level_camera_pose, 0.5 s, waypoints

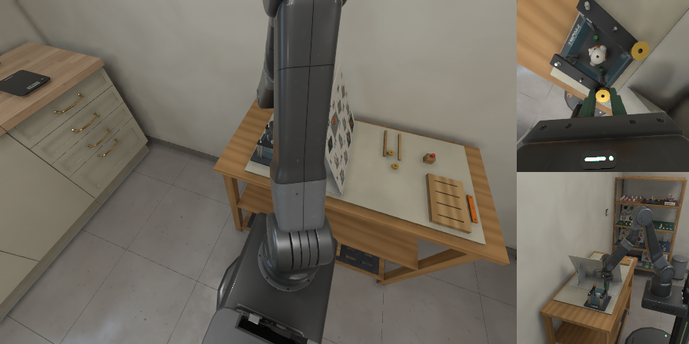R 95 606 534, 0 100 0, 94 0 33, 25. Base. Camera 728, 0 82 57, 100 0 0
R524651383500600500594500533025 B500500500

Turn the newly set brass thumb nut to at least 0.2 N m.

R524651383500600500596500528000
